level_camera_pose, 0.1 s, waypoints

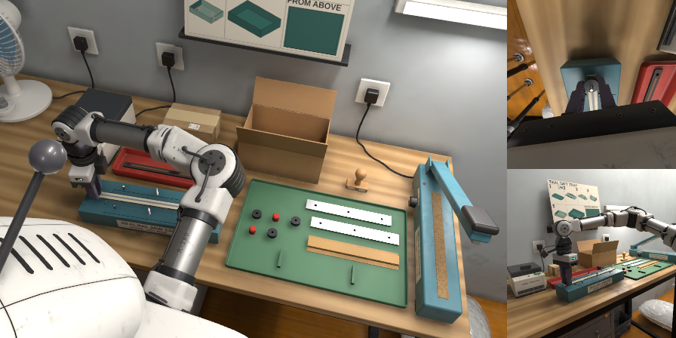R -361 868 700, 0 100 0, 0 0 100, 25. Base. Camera 945, 4 74 67, 100 -5 0
R410717425500600500500500600025 B500500500

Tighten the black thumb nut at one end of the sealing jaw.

R410717425500600499477501597032
